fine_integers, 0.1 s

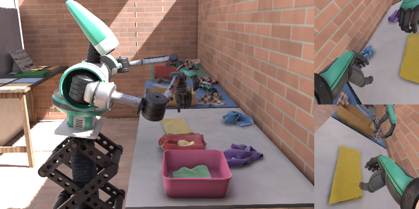R 472 175 133, 1 4 -100, 34 94 4, 50, tips 15 14 124, 21 79 125, 4 80 125, -12 80 121, -27 82 109. L 553 432 180, 11 -8 -99, -81 58 -14, 40, tips 15 -19 124, 21 -74 126, 4 -74 125, -12 -75 122, -28 -77 109. Base. Camera 349 -1437 600, 0 96 -27, 100 0 -2
47229,17462,13296,5438,30877,615,5026,1502,1427,12416,2090,7924,12525,359,7983,12531,-1241,7984,12137,-2720,8238,10938,55258,43250,17975,-14060,27338,-1943,3985,1465,-1921,12409,2132,-7371,12552,374,-7440,12520,-1246,-7495,12163,-2759,-7670,10916,0,0,0

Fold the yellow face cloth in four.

46480,18918,12207,3663,31166,620,6047,1503,878,12415,2090,8409,12525,359,8468,12531,-1241,8469,12136,-2718,8661,10936,55251,43240,17983,-14054,27336,-1946,3976,1474,-1886,12409,2136,-7389,12555,371,-7429,12513,-1241,-7528,12158,-2754,-7687,10916,0,-3,1
